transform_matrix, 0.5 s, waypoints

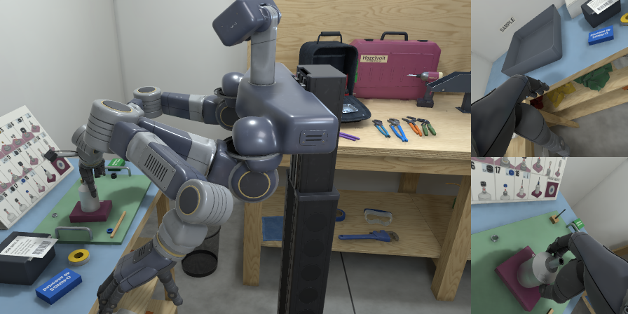R 539 -155 104, 0 -1 -100, 35 -94 1, 45, tips 10 17 124, 24 79 126, 6 74 125, -10 43 56, -22 41 51. L 295 406 183, 0 0 -100, -100 0 0, 96, tips 15 12 123, 21 -106 124, 4 -106 125, -13 -107 122, -28 -104 102. Base. Camera 180 924 699, -8 -90 -42, -100 9 1
right matrix: 0.936 0.352 -0.002 0.539 0.352 -0.936 -0.009 -0.155 -0.005 0.007 -1.000 0.104; gripper: 0.045; thumb: 0.010 0.017 0.124; index: 0.024 0.079 0.126; middle: 0.006 0.074 0.125; ring: -0.010 0.043 0.056; little: -0.022 0.041 0.051
left matrix: 0.000 -1.000 -0.001 0.295 -1.000 0.000 0.002 0.406 -0.002 0.001 -1.000 0.183; gripper: 0.096; thumb: 0.015 0.012 0.123; index: 0.021 -0.106 0.124; middle: 0.004 -0.106 0.125; ring: -0.013 -0.107 0.122; little: -0.028 -0.104 0.102
base: 0.000 0.000 0.000

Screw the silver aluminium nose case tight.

right matrix: 0.936 0.351 -0.002 0.539 0.351 -0.936 -0.010 -0.155 -0.005 0.008 -1.000 0.103; gripper: 0.029; thumb: 0.023 0.032 0.122; index: 0.021 0.068 0.124; middle: 0.005 0.071 0.125; ring: -0.011 0.043 0.056
left matrix: 0.000 -1.000 -0.001 0.296 -1.000 0.000 0.001 0.407 -0.001 0.001 -1.000 0.183
